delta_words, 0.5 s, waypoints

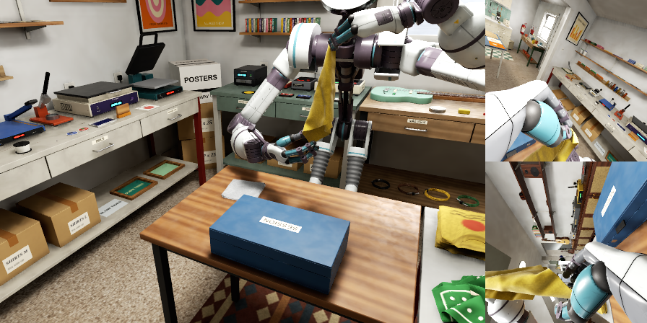R 222 411 1058, 87 -48 -12, 1 25 -97, 52, tips 21 23 153, 30 95 155, 6 95 154. L 271 87 1008, -50 51 70, 81 -1 58, 0, tips 20 -51 153, 28 -68 155, 6 -66 153. Base. Camera 1456, -1 42 91, 100 2 0

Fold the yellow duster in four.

R left 2 up 2 cw 1 close 18t500508500i500489500m500490500 L down 1t504475489i501521491m500505498 B500500500
